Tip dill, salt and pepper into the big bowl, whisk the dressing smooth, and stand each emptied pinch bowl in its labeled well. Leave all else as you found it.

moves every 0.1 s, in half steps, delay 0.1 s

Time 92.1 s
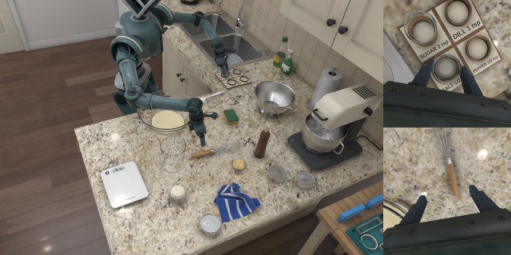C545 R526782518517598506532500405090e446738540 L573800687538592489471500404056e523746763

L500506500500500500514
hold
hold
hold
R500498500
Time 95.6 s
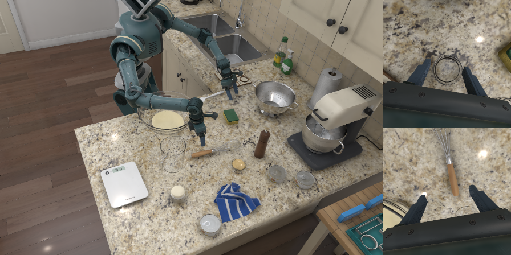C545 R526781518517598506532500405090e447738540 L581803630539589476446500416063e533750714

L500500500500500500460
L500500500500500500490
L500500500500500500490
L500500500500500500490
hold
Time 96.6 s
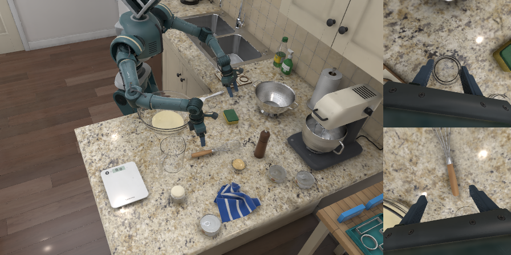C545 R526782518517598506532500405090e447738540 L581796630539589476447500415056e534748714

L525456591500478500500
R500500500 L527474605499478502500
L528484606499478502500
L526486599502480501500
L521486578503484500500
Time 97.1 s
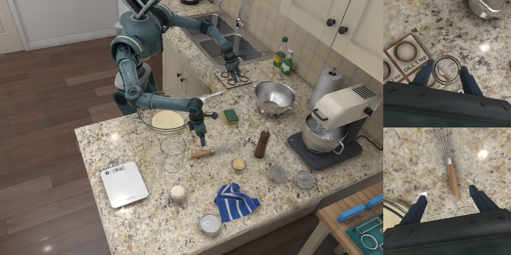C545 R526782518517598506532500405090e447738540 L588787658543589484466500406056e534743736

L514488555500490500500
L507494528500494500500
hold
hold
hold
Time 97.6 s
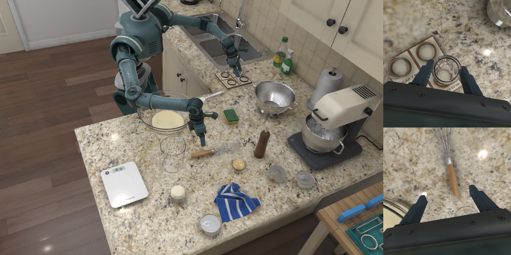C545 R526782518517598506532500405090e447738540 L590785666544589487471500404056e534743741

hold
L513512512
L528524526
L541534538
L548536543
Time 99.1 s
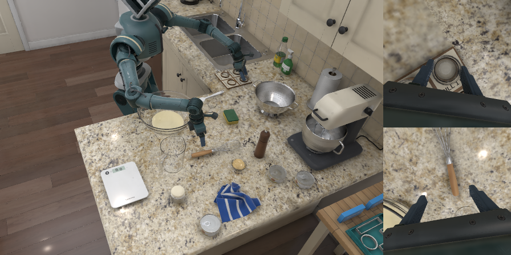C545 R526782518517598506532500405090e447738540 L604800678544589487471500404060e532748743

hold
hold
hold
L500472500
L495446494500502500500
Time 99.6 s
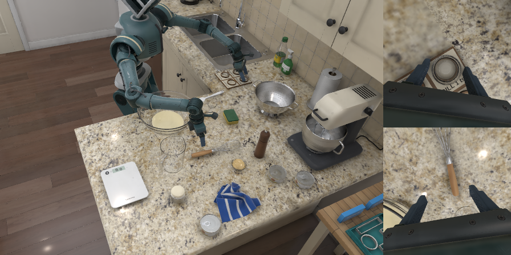C545 R526782518517598506532500405090e447738540 L603800678544589487471500404070e532748743

L467442463500512500500e507472500
L435458429502524501512
L418474409502526501500
L414488404500526503500
L413494403500524503500
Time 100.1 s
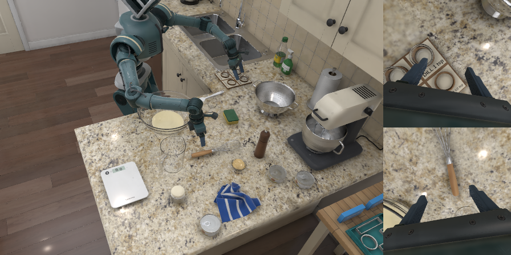C545 R526782518517598506532500405090e447738540 L590788662541589481456501410082e533743741

L412496404500522500500
L412498404500520500500
L412500404500518503500
L413498403500520503500
L413496403500520500500
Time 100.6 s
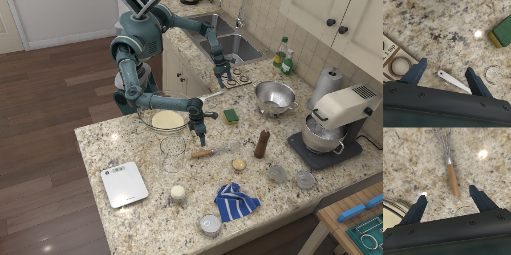C545 R526782518516598506532500405090e447738540 L564787634535590473438500421082e535745723

L415496407500520500500
L418496412500520503500
L434494428500516503500
L453494450500512500500
L476498475
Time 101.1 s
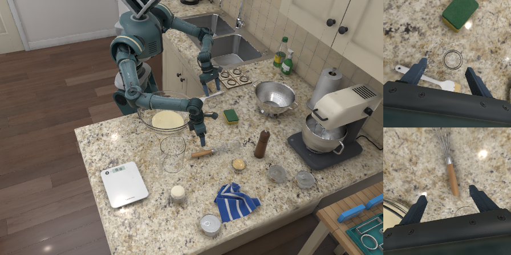C545 R526782518517598506532500405090e447738540 L546786614530590469427500431082e534745707

L493500492
hold
hold
L508522493500500500494
L514546485
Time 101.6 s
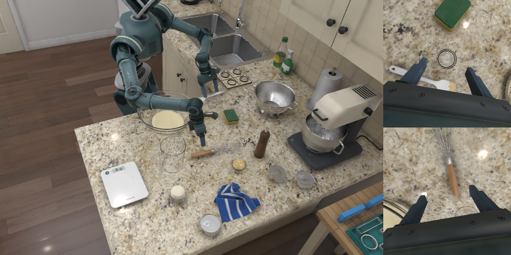C545 R526781518517598506532500405090e447738540 L544788611530590468426500433082e533746704

L516558482
L515558484
L510546490
L505534494
L504520495
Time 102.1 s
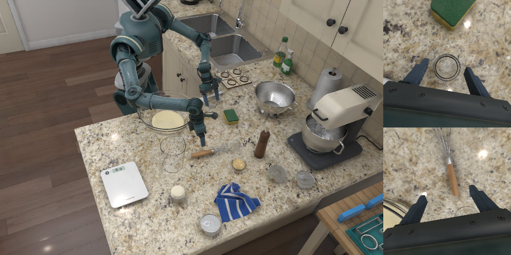C545 R526782518517598506532500405090e447738540 L547801608530590468426500433076e530751701

L502512497500500500460
L501506498499500502460
L500504500499500502460
L500502503500500500460
L500502503501500498490
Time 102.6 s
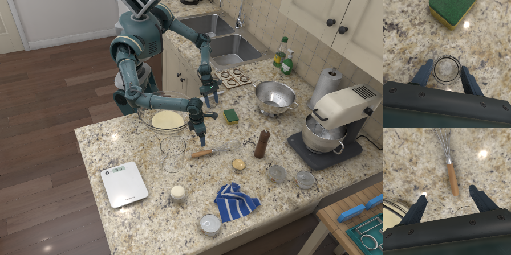C545 R526782518517598506532500405090e447738540 L548803607529590468426500433058e530752700

L502502501500500500490
L500502500500500500490
hold
hold
hold
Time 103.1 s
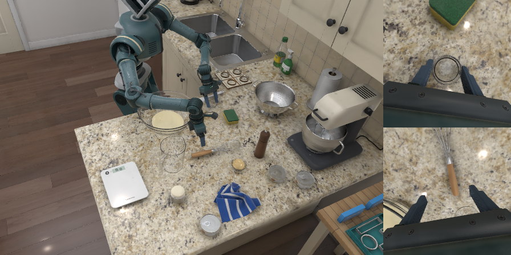C545 R526782518517598506532500405090e447738540 L548803607529590468426500433058e530752700

L502474501
L504446508500496500500
L522434541500484500500
L539444579500472500500
L552462604500468500500e522478581
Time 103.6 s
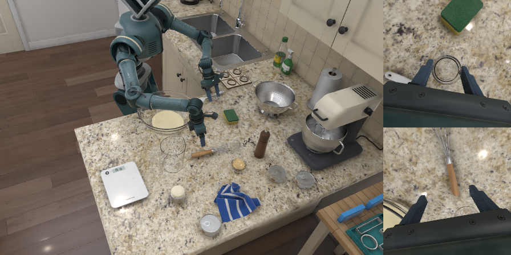C545 R526782518517598506532500405090e447738540 L552791616533590471434500425058e533747707

L557476615500468500500
L557484617502470501500
L555484611502472501500
L543486587500478500500
L529488561500482500500
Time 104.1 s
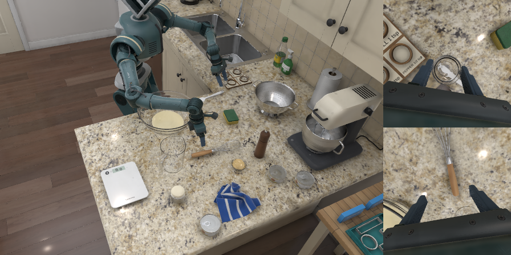C545 R526781518517598506532500405090e447738540 L565786643539590480454500411058e535744727

L515494534
hold
hold
hold
hold
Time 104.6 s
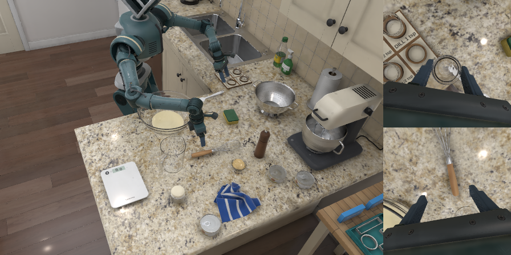C545 R526782518517598506532500405090e447738540 L568785649540590482459500409058e535744733

L514510518
L530522537
L541532553
L544534558
L544534555
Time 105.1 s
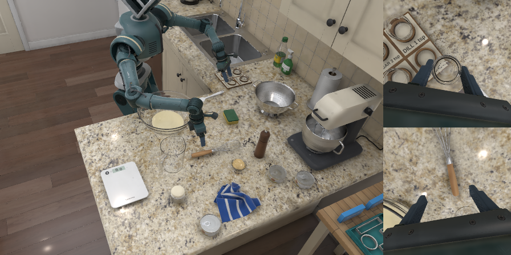C545 R526782518517598506532500405090e447738540 L574790658540590482459500409058e533745739

L539534549
L526530532
L516526519
L506522509
L502516504
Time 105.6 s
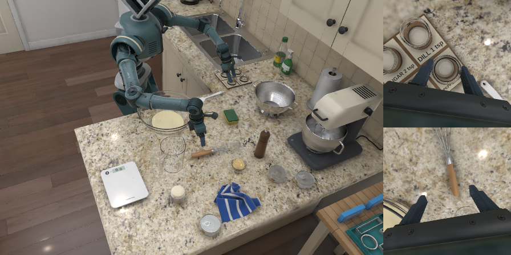C545 R526782518517598506532500405090e447738540 L582798667540590482459500409058e531748746

hold
L500504500500500500512
hold
hold
hold
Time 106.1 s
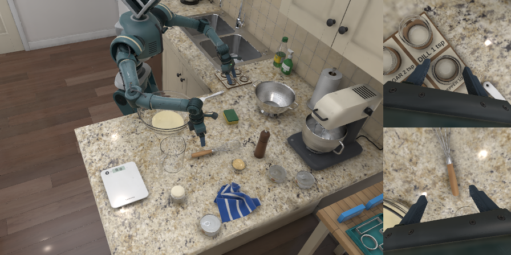C545 R526782518517598506532500405090e447738540 L582800667540590482459500409070e530749746

hold
hold
R484484508499508494500 L500476500
R465464514501518488500 L497448500
R443442520503530482500 L482422507
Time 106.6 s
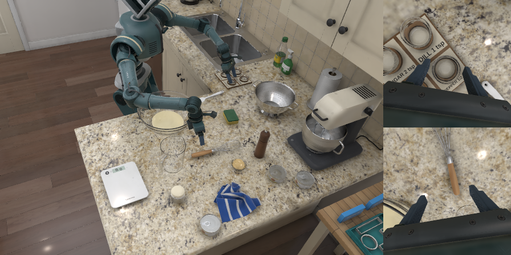C545 R524779519519598505528499404090e444738539 L582797667540590482459500409070e531748746

R431428526502538477500 L466408515500500500520e502456524
R426420529502540477500 L453408523
R429424529504538478500 L445418527
R442440524503530482500 L454438521
R460460517501520488500 L469456515
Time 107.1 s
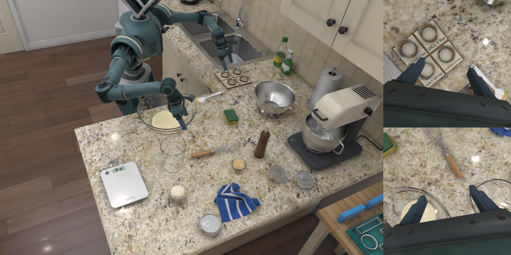C545 R506760526539592497494499400090e415730536 L571774672540590482459500409090e530738753

R481480508502510494500 L485478506
L496492502
hold
hold
hold
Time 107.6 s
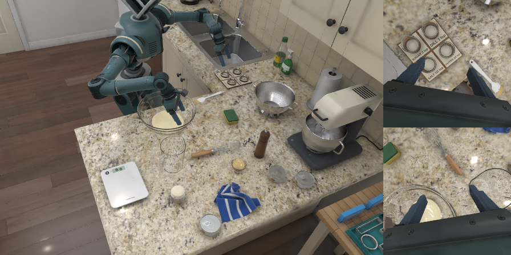C545 R502756527542591495488500401090e406726538 L568770673540590482459500409090e530736755

hold
hold
hold
hold
hold
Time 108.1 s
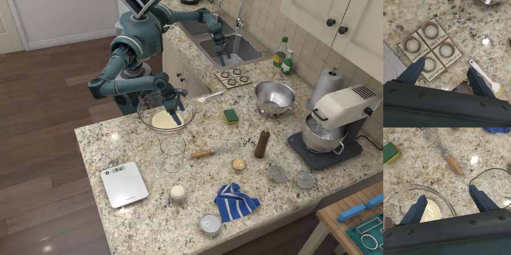C545 R502756527542591495488500401090e407726538 L568770673540590482459500409090e530736755

hold
hold
hold
hold
hold
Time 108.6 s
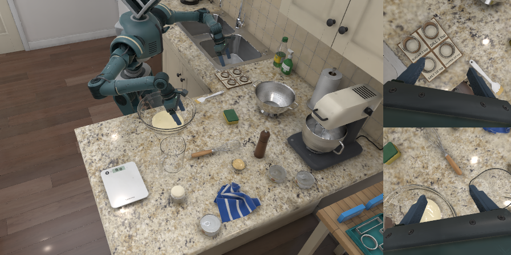C545 R502756527542591495488500401090e407726538 L568770673540590482459500409090e530736755

hold
hold
hold
hold
hold
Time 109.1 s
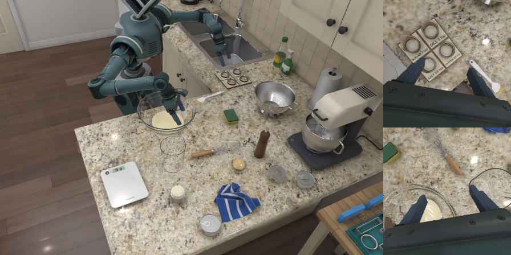C545 R502756527542591495488500401090e407726538 L568770673540590482459500409090e530736755

done
